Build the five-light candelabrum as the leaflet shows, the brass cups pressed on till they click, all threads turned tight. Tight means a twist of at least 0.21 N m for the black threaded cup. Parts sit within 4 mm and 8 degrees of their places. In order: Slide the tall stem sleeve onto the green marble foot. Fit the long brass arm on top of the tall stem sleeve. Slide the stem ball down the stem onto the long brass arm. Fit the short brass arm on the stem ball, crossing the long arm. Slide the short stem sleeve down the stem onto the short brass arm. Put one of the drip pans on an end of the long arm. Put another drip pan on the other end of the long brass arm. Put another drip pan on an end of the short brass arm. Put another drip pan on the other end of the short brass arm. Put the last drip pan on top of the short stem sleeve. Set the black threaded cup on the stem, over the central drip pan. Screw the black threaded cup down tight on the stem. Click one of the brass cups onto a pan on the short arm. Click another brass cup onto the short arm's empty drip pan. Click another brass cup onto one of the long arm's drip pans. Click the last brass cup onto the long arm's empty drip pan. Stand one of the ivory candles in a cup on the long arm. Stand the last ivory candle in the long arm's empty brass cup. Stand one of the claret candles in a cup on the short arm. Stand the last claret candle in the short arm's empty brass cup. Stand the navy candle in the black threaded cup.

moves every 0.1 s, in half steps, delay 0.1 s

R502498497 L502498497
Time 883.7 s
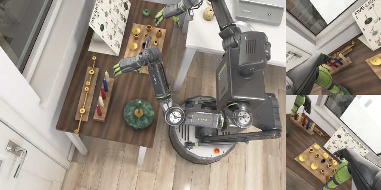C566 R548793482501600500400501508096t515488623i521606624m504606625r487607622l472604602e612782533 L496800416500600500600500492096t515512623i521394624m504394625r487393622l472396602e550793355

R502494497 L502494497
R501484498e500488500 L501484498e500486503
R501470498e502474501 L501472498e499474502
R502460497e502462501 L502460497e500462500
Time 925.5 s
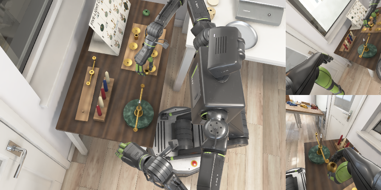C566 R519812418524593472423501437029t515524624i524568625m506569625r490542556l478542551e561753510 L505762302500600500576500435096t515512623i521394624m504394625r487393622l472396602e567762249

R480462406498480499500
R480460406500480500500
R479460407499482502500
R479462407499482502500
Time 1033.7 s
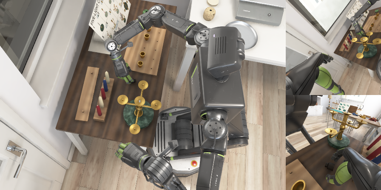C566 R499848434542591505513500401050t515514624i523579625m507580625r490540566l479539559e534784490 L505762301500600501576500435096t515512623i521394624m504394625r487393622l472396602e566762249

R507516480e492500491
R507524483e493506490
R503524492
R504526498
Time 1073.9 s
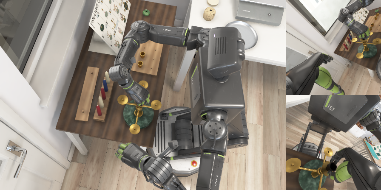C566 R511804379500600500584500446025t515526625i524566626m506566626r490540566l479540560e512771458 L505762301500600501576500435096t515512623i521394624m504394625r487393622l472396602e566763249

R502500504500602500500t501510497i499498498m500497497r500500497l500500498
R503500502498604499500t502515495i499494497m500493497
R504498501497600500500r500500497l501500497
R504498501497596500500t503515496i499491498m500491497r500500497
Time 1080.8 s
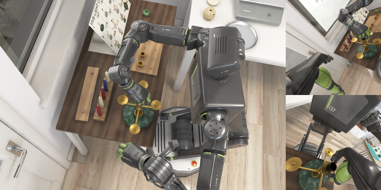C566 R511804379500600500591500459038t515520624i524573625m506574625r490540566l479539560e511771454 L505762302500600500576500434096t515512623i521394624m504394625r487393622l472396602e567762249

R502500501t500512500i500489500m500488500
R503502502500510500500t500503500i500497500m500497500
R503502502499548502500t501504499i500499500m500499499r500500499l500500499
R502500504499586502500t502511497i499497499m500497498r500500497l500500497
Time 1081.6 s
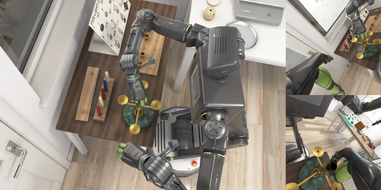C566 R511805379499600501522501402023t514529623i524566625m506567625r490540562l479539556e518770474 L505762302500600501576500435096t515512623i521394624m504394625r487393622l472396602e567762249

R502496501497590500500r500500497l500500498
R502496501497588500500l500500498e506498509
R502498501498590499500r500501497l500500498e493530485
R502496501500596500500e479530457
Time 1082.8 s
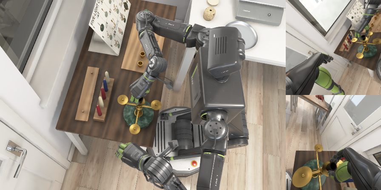C566 R511804379500600501425500434024t514527624i524566625m506567625r490541557l478541551e516772470 L505762301500600501576500434096t515512623i521394624m504394625r487393622l472396602e567762249

R502496504500446500500t500497500i500504500m500504500
R504498505500414500500t500495500i500507500m500506500r500500501l501500501e524490548
R502498504500406500500t500495500m500505500r499500504l501499503
R500498503498406499500l500501504
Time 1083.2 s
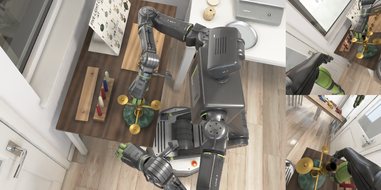C566 R511804379499600501461501408033t514523624i524571625m506571625r491541558l478540552e519771476 L505762302500600501576500435096t515512623i521394624m504394625r487393622l472396602e566762249

R502498501498406499500r500500506l500499505
R502500501500404500500
R502498501500402500500r500500504l500500502
R502498501500398500500l500500502
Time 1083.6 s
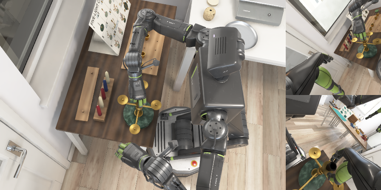C566 R511804379500600500540500408038t515520624i524573625m506573625r490540565l478539557e517773470 L505762301500600501576500435096t515512623i521394624m504394625r487393622l472396602e566763249

R503498502500394500500
R503498502500394500500e469484417
R502498501500426500500l501500501
R500498503502470501500
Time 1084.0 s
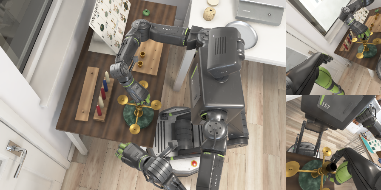C566 R511804379500600500588499453038t515520624i524573625m506573625r490540566l478539559e512773458 L505762301500600501576500435096t515512623i521394624m504394625r487393622l472396602e566762249

hold
R502498504
hold
hold
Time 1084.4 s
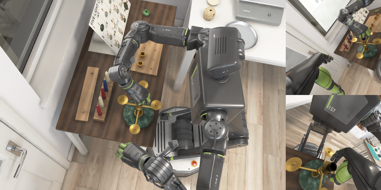C566 R511804379500600500591500458038t515520624i524573625m506573625r490540566l479539559e511772454 L505762302500600500576500434096t515512623i521394624m504394625r487393622l472396602e566762249

R502500501t500508500i500491500m500492500
R502502501499506502500t500512500i500488500m500488500
R503502502499544502500t500505500i500495500m500495500
R503498502499584502500t501503499i499499499m500499499r500500499e522500571
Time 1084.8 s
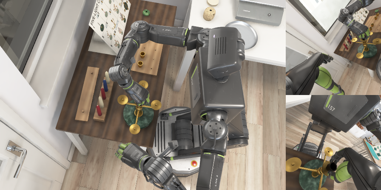C566 R511804379499600500588501453024t514527625i525566626m506566626r490540566l479539559e511772455 L505762301500600501576500435096t515512623i521394624m504394625r487393622l472396602e566762249

R502498504498602499500t502510497i498497498m500497498r500500497l500500498
R502498504498604499500t502516496i498494498m500494497
R503498502497602500500t502514496i499493498m500493497r500500497l501500497
R503498500499598502500t502514496i499491498m500491497r500500497
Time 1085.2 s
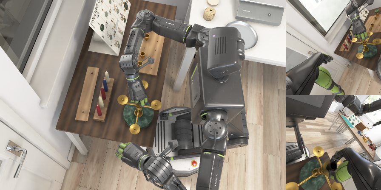C566 R511805379500600501523501403023t514529624i524567625m506567625r490540563l479539557e518771474 L505762302500600501576500435096t515512623i521394624m504394625r487393622l472396602e566762249

R503498500499594502500r500500497l501500498
R503498500497590500500r500500497l500500498e506496509
R503498500497590500500r500500497l500500498e495530484
R502498501498596499500e482534457
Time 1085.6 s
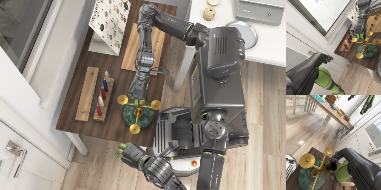C566 R512805379500600501464500407023t514529624i524566625m507567625r490540560l479539555e520768478 L505762301500600501576500435096t515512623i521394624m504394625r487393622l472396602e567762249

R502496501497586500500m499492497r500501498l500501498
R502496501499548502500
hold
Rr499501499l500501499
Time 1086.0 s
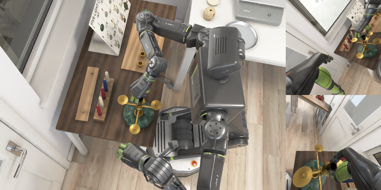C566 R512805379500600500425500434023t514528624i524566625m506566625r490541558l479540552e517773470 L505762301500600501576500435096t515512623i521394624m504394625r487393622l472396602e567762249

hold
hold
R502496501t502513497i499493498m500494498r500501499
R502494501500494500500t501505499i500497499m500497499
R502496501500458500500t500499500i500501500m500501500r500499500
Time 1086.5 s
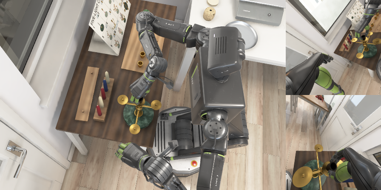C566 R512805379500600500425500434023t515528624i524566625m506566625r490542557l478541552e516773470 L505762301500600501576500435096t515512623i521394624m504394625r487393622l472396602e567762249

R503496502500420500500t500498500i500503500m500503500r500499501e523486547
R504498505500406500500t499496500i500505500m500505500e520456544
R502498504500408500500t499494500i500506500m500506500r500500502l500498502e509458524
R500496503500412500500t500495500r500499506l501497503
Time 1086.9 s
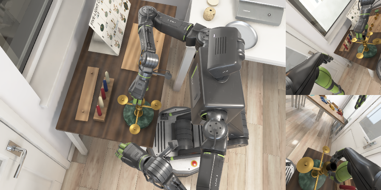C566 R512804379499600501473501404031t515524624i524570625m506570625r490541557l478541552e520766478 L505762302500600501576500435096t515512623i521394624m504394625r487393622l472396602e566762249

R502498501500410500500m500502500l500499505
R502500501500406500500r500500503l500500504
R500498503500402500500r500500502l500500502
R500498503500396500500r500500502l501500502
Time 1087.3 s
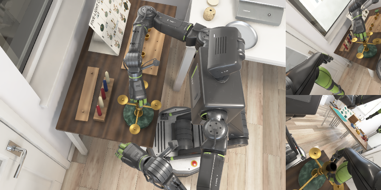C566 R511804379499600500540501408038t515520624i524573625m506574625r490540563l478539557e516770470 L505762301500600501576500435096t515512623i521394624m504394625r487393622l472396602e567762249

R502498501500394500500r500500502
R502498501500408500500r500500502l500500502
R503498502502448501500
R503498502502484501500r500500501l500500501
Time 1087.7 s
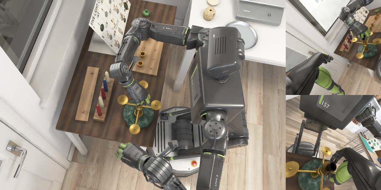C566 R511804379500600499590500456038t515520624i524573625m506574625r490540565l478539559e511771455 L505762301500600501576500435096t515512623i521394624m504394625r487393622l472396602e567762249

hold
R502500504500500500500
hold
Rt500508500i500492500m501492500
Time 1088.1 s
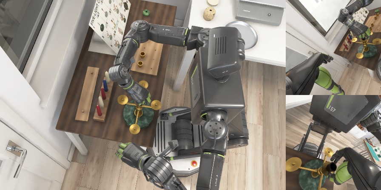C566 R511804379500600500591500459038t515520624i524573625m506574625r490540566l478539560e511771455 L505762302500600500576500434096t515512623i521394624m504394625r487393622l472396602e566762249

R502500501t500511500i500488500m501488500
R503502502500514500500t500508500i500492500m500492500e502492511
R502502504499552502500t500503499i499499499m500499499
R501500506499588502500t501511497i499498499m499497498r500500497l501500498
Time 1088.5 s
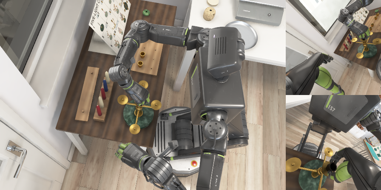C566 R511804379500600500587500450025t514526625i525565626m507566626r490540566l478539560e512770459 L505762301500600501576500435096t515512623i521394624m504394625r487393622l472396602e566762249

R502500504499604502500t502516495i498495498m499494497
R503498502499606502500m499492497r500500497l501500497
R502498501497600500500t503515496i499492498m500490497r500500497l501500497
R502498501497594500500r500500497e522472541
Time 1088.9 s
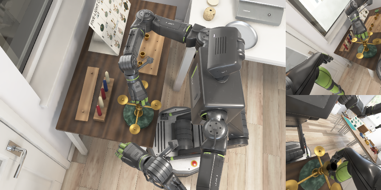C566 R512805379499600501529501404023t514529623i523566625m506568625r490540563l479539557e519769475 L505762302500600501576500435096t515512623i521394624m504394625r487393622l472396602e566762249

R502498501497590500500r500500497l500500498
R502498501498588499500r500500497l500500498e504502505
R502498501500592500500e490548473
R502498501500600500500r500501498l500501498e478558449
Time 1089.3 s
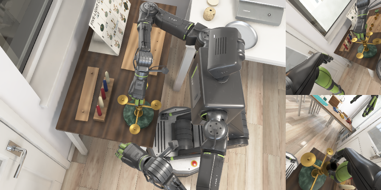C566 R512805379500600501463501407023t515529624i524566625m506567625r490540559l479539554e519770476 L505762301500600501576500435096t515512623i521394624m504394625r487393622l472396602e566762249

R502498501497582500500
R502496501499542502500
Rt501515496r499501499l500501499
hold
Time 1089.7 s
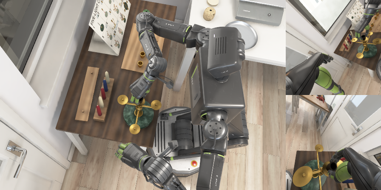C566 R512805379500600500425500434023t515528624i524566625m506567625r490541558l479540552e516774469 L505762301500600501576500435096t515512623i521394624m504394625r487393622l472396602e566762249

hold
Rr500501499l500501499
Rt501511497i499494498m500493497
Rt500504499i500498499m500498499
R502496504500492500500t500499500i500501500m500501500r500499501l500499501
R502496504500458500500t500497500i500503500m500503500
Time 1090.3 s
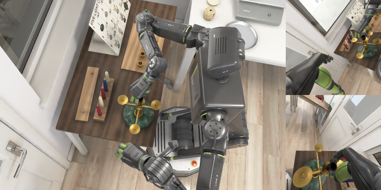C566 R512804379500600501427500432025t515527624i525567625m507568626r490542556l478542551e517774470 L505762301500600501576500435096t515512623i521394624m504394625r487393622l472396602e566762249

R502498504500420500500t500495500i500505500m500505500
R502498504500404500500t499494500i499506500m500505500r500500503l500500502e520492537
R502498504500404500500r500499504l501499503
R502498501498404499500t500498500
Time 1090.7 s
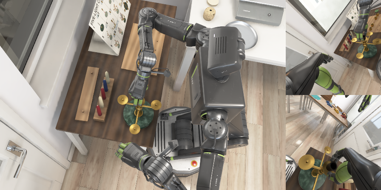C566 R512804380499600501482501402037t515521624i524573625m507573626r490541560l478540554e520773477 L505762302500600500576500435096t515512623i521394624m504394625r487393622l472396602e567762249

R501498498498404499500r500499505l501498503
R502498501500402500500l501498503
R502498504500398500500r500501503
R500498503500394500500r500500502l500500502
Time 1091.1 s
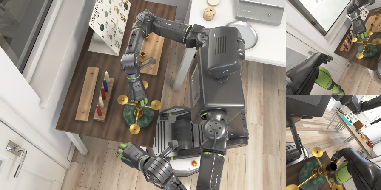C566 R511804379500600500554500416038t515521624i523574625m507574626r490540564l479538557e516775467 L505762301500600501576500435096t515512623i521394624m504394625r487393622l472396602e567762249

R502498501500394500500r500500502e466482415
R502498501500418500500
R502498501502460501500l500501501
hold
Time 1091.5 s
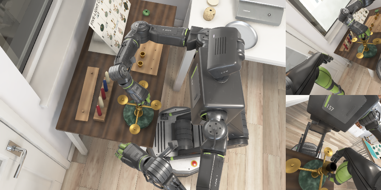C566 R511804379500600500591500459038t515521624i523574625m507574626r490540566l478539559e511773454 L505762301500600501576500435096t515512623i521394624m504394625r487393622l472396602e566762249

hold
R502498504
hold
Rt500505500i500495500m500493499
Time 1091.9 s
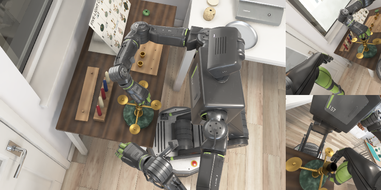C566 R511804380500600501591500459038t515521624i523574625m507574626r490540566l478539559e511773454 L505762302500600501576500434096t515512623i521394624m504394625r487393622l472396602e566762249

R502500501t500511500i500489500m500488499
R502502501499508502500t500511500i500489500m500489500
R503500502499544502500t500501500i500501500m500500499r500500499
R502500504500584500500t501506498i499501499m499498498r500500497l501500498
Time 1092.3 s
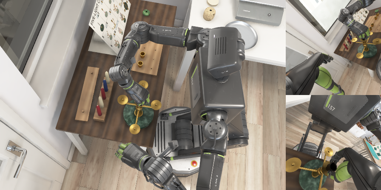C566 R511804379499600500588501453024t515526625i524565626m507566626r490540566l478539559e511773455 L505762301500600501576500435096t515512623i521394624m504394625r487393622l472396602e566762249

R502500504498602499500t502514496i499498498m499495497e530496581
R503498502497604500500i499495498r500500497l501500497
R504496501497602500500t502514496i499491498m500491497r500500497
R504496501497598500500r500500497l501500498
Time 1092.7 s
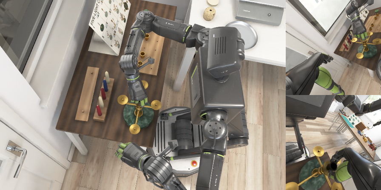C566 R511805379500600501532501405023t515529624i523567625m506568625r490540563l479539557e517772470 L505762302500600501576500434096t515512623i521394624m504394625r487393622l472396602e566762249

R503496500499594502500r500500497l500500498e514486528
R503496500499592502500i499493498r500500497l500500498e504520501
R503498500499594502500t502514496l500500498e493538480
R502496501497598500500r500501498l500501498
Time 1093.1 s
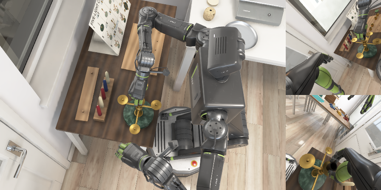C566 R512805379500600501455501411023t515528624i523566625m506567625r490540559l479539554e520774475 L505762301500600501576500435096t515512623i521394624m504394625r487393622l472396602e567762249

R502496501497582500500
R502496501499544502500
Rr499501499l500501499
Rt501512497i499494499m500493498
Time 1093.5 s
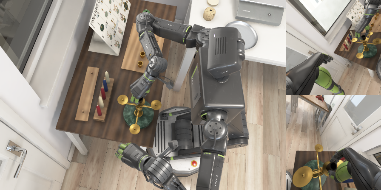C566 R512805379500600500425500434023t515528624i523566625m506567625r490541558l479541552e517774470 L505762301500600501576500435096t515512623i521394624m504394625r487393622l472396602e566763249

Rt501509498i500496500m500494499r500501499l500501499
Ri500495499r500501499l500501499
R502496501
Rr500501499
R503496502
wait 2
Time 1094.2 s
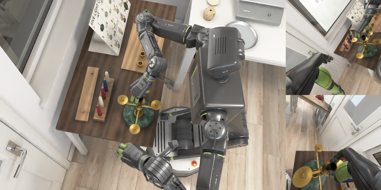C566 R512805379500600500425500434023t515528624i524566625m506566626r490542556l478542551e516774469 L505762301500600501576500435096t515512623i521394624m504394625r487393622l472396602e566762249

R503494502t501506499i499498500m500497499
R503494502500494500500t500501500i500499500m500499500
R502496504500458500500t500498500i500502500m500502500
R502496504501420498500t500496500i500504500m500504500
R502496504501404498500t500494500i500506500m500507500r500499502l500499501e518492533
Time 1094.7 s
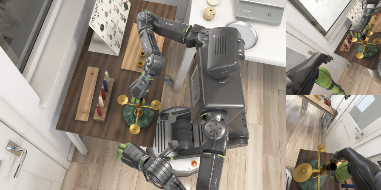C566 R512804379500600501441500419027t515526624i524568625m506568626r490542556l478542551e518774472 L505762301500600501576500435096t515512623i521394624m504394625r487393622l472396602e566762249

R502498504500404500500i500505500m500506499r500499504l501498503
R500500503500404500500m500503499l501498506
R499500502500400500500i500501500m500500499r500499506l500500504
R502498501500396500500m500499500l500499502
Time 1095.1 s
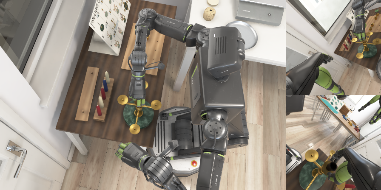C566 R511804380500600501510501400038t515521624i524573625m506574625r490541560l479540555e520774475 L505762301500600501576500435096t515512623i521394624m504394625r487393622l472396602e566762249

R503498502500396500500r500499505l500500502
R503498502500394500500r500500502
R502498501500394500500r500500502l500500502e469486417
R502498501500422500500
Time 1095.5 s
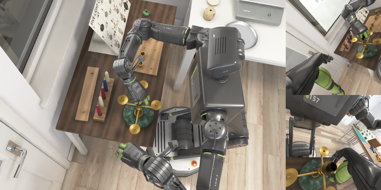C566 R511804379500600500584500445038t515521624i524573625m506574625r490540565l478540558e512775458 L505762301500600501576500435096t515512623i521394624m504394625r487393622l472396602e566762249

R500498503500466500500
Rl501500501
hold
R503498502
